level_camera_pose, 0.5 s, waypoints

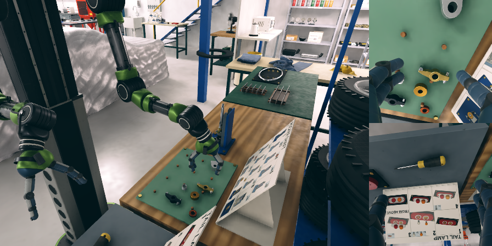R -354 502 463, 50 82 -29, 50 0 86, 126, tips 0 -75 146, 12 74 147, -12 74 147. L 89 619 714, -1 100 -2, 95 1 -31, 80, tips 0 49 145, 12 -48 146, -12 -48 147. Base. Camera 1581, 0 49 87, 100 -1 0
R411625366550582471550500586126t500500500i500500500m500500500 L522655428499600498595501469080t500500500i500500500m500500500 B500500500

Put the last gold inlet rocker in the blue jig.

L521662417500600499591500459080
